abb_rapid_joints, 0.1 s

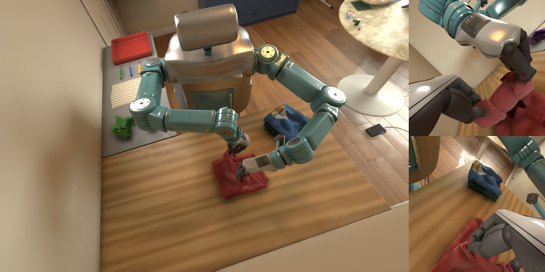R joints 117 2 -90 81 107 -78 -23, 473 71 118, 8 -35 -93, -21 91 -36, 0, tips 16 39 125, 21 51 126, 8 53 125. L joints 88 47 -68 95 120 -47 -47, 580 93 119, 10 -45 -89, -20 87 -46, 0, tips 14 -37 125, 21 -51 126, 4 -51 127. Torso joints 151. Base. Camera 854 36 818, -55 -9 -83, 1 99 -12
T_ROB_R: MoveAbsJ [116.9,1.8,-89.7,81.4,106.8,-77.7,-23.5], vmax, fine, tool0;
T_ROB_R: g_MoveTo 0.0;
T_ROB_R: Set_thumb [15.6,39.2,124.8];
T_ROB_R: Set_index [21.2,51.1,125.5];
T_ROB_R: Set_middle [7.6,52.7,125.0];
T_ROB_L: MoveAbsJ [88.2,47.5,-68.2,94.8,120.3,-47.4,-47.3], vmax, fine, tool0;
T_ROB_L: g_MoveTo 0.0;
T_ROB_L: Set_thumb [14.5,-37.4,124.6];
T_ROB_L: Set_index [21.2,-51.0,125.6];
T_ROB_L: Set_middle [4.4,-51.3,126.5];
Set_torso [150.8];
Set_base [0.0,0.0,0.0];

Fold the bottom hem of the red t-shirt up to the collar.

T_ROB_R: MoveAbsJ [116.6,-3.7,-91.5,77.7,104.9,-78.1,-22.0], vmax, fine, tool0;
T_ROB_R: Set_thumb [20.9,79.4,101.6];
T_ROB_R: Set_index [18.5,24.8,111.0];
T_ROB_R: Set_middle [4.8,39.6,117.9];
T_ROB_L: MoveAbsJ [81.7,50.6,-64.3,95.2,124.9,-46.8,-55.2], vmax, fine, tool0;
T_ROB_L: Set_thumb [20.4,-76.9,103.0];
T_ROB_L: Set_index [18.4,-25.0,111.2];
T_ROB_L: Set_middle [5.1,-35.9,117.5];
